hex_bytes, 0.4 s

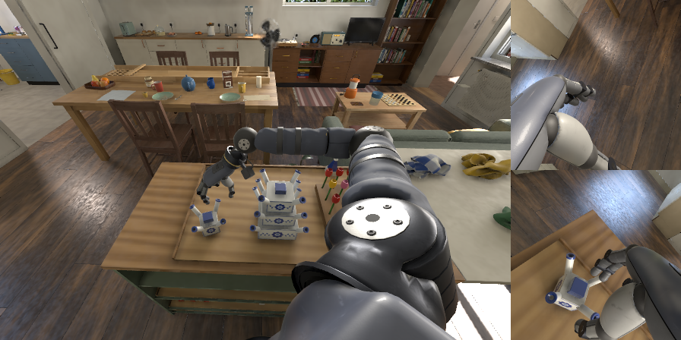R -120 504 410, 1 100 0, -97 1 -24, 62, tips 15 8 125, 24 85 125, 6 85 126, -10 40 66, -22 39 59. L -553 254 42, 0 100 0, 72 0 -70, 96, tips 15 12 123, 21 -106 124, 4 -106 125, -13 -107 122, -28 -104 102. Base. Head -46 43. Camera 707, 0 68 73, 100 0 0

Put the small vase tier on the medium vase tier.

764A54AD380F80973E5AA800800800800800800800800800800800800800800800800800800800800800000800800800800800800800800800800800800800800800800800800800800
